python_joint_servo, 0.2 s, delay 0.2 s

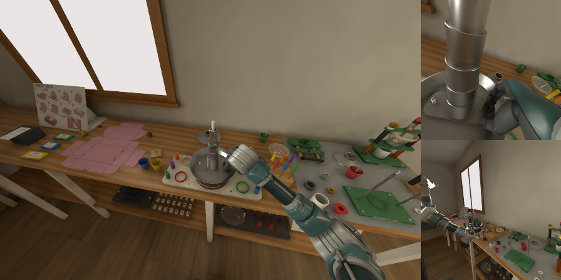R joints 47 23 -56 110 22 -88 78, 550 41 100, 6 30 -95, 98 -18 0, 31, tips 15 23 124, 23 69 125, 7 69 125, -10 42 60, -22 40 54. Torso joints 677. Base. Camera 136 17 607, 73 18 -66, 23 -97 0
arm.servo_j([0.817, 0.396, -0.975, 1.916, 0.384, -1.532, 1.356])
arm.gripper.move(0.031)
arm.move_thumb(0.015, 0.023, 0.124)
arm.move_index(0.023, 0.069, 0.125)
arm.move_middle(0.007, 0.069, 0.125)
arm.move_ring(-0.010, 0.042, 0.060)
arm.move_little(-0.022, 0.040, 0.054)
torso.move(0.677)
base.move(0.000, 0.000, 0.000)

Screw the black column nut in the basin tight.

arm.servo_j([0.827, 0.412, -0.952, 1.884, 0.411, -1.503, 1.322])
arm.gripper.move(0.030)
arm.move_thumb(0.015, 0.024, 0.124)
arm.move_index(0.024, 0.069, 0.125)
arm.move_ring(-0.010, 0.039, 0.064)
arm.move_little(-0.022, 0.039, 0.057)
